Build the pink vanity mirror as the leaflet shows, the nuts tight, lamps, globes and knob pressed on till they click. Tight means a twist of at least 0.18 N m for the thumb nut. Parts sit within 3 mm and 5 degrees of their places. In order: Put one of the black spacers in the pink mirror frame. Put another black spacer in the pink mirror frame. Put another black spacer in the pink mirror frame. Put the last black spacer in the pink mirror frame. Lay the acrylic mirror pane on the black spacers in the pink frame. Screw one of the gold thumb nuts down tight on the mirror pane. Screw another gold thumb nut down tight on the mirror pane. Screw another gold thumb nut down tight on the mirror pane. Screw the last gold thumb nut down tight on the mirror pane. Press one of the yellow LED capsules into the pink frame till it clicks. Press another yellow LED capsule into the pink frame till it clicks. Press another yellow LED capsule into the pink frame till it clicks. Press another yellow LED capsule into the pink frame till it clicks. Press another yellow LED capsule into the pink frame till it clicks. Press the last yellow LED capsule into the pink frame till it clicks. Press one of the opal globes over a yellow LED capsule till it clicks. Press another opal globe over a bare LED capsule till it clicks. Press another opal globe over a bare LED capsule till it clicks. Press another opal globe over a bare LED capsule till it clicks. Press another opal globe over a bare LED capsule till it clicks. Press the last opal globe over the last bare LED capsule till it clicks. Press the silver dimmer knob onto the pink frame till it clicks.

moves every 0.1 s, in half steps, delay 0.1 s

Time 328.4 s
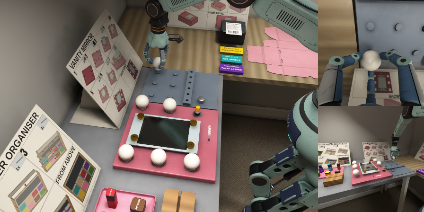C543 R499690523500600500438500421041t500471646i525516646m477514646e563592479

R536456428
R542470417
R546478412
R545484414498498499500
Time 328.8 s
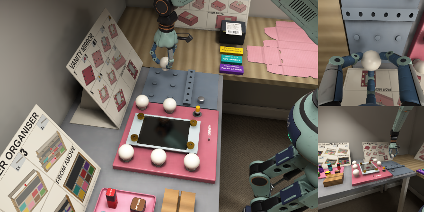C543 R507682508500600500438500422041t500471646i526515646m477514646e569573470

R546486412
R546492412
R547494410
R546496412
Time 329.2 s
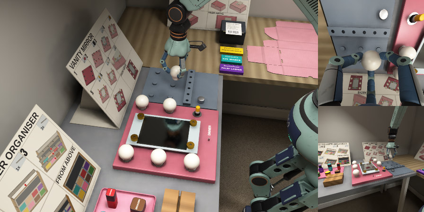C543 R518679488499600500439500421041t500471646i526515646m477514646e575560460

R546500412
R547504410498498499500
R546504412
R541508421
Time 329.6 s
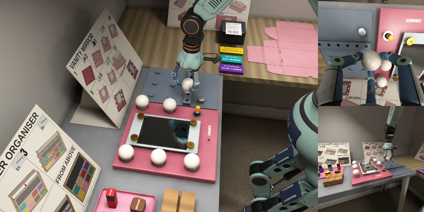C543 R528679469499600500439500421041t500471646i526515646m477514646e581552451

R535512432
R526516452
R514514473
R506510489
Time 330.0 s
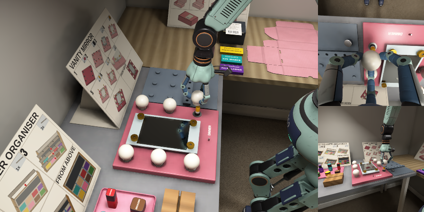C543 R535682456500600500439500421041t500471646i526515646m477514646e584549445

R501502496500498500500i472481485
hold
hold
R499504502
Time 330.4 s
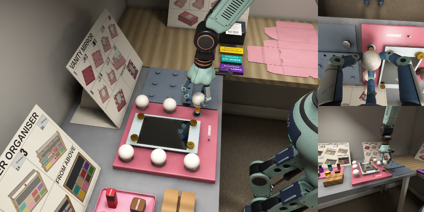C543 R535683455500600500440500420041t500471646i526515646m477514646e583549444

R499508502
R500518500
R500530500
R500534500
